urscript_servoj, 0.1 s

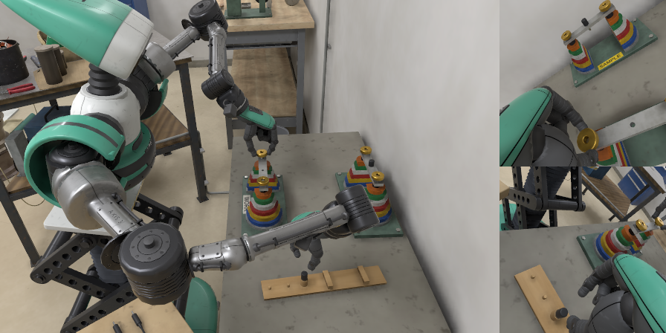R joints 91 53 -77 75 120 -101 -100, 502 -271 905, 0 0 -100, -59 81 0, 15, tips 15 26 124, 15 68 125, 6 43 74, -10 40 66, -21 39 59. L joints 133 38 -109 132 74 -81 104, 422 61 963, -1 -1 -100, -99 -15 1, 14, tips 15 -26 124, 15 -64 125, 6 -45 63, -10 -43 55, -22 -42 51. Torso joints 196. Base. Camera 423 -851 1531, -3 83 -56, 100 1 -5
servoj([1.5857, 0.9308, -1.3446, 1.3152, 2.0871, -1.7712, -1.7468]) # right
rq_move(215) # right
set_thumb([0.015, 0.026, 0.124]) # right
set_index([0.015, 0.068, 0.125]) # right
set_middle([0.006, 0.043, 0.074]) # right
set_ring([-0.010, 0.040, 0.066]) # right
set_little([-0.021, 0.039, 0.059]) # right
servoj([2.3258, 0.6664, -1.9111, 2.3109, 1.2889, -1.4096, 1.8134]) # left
rq_move(218) # left
set_thumb([0.015, -0.026, 0.124]) # left
set_index([0.015, -0.064, 0.125]) # left
set_middle([0.006, -0.045, 0.063]) # left
set_ring([-0.010, -0.043, 0.055]) # left
set_little([-0.022, -0.042, 0.051]) # left
set_torso([0.196])
set_base([0.000, 0.000, 0.0000])

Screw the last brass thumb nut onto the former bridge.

servoj([1.5826, 0.9303, -1.3460, 1.3131, 2.0858, -1.7695, -1.7501]) # right
rq_move(214) # right
set_thumb([0.015, 0.025, 0.125]) # right
servoj([2.2956, 0.8627, -1.9217, 2.3489, 1.2688, -1.1114, 1.2621]) # left
rq_move(255) # left
set_thumb([0.016, -0.042, 0.120]) # left
set_index([0.018, -0.049, 0.120]) # left
set_ring([-0.011, -0.042, 0.056]) # left
set_torso([0.198])
set_base([0.000, 0.000, -0.0002])
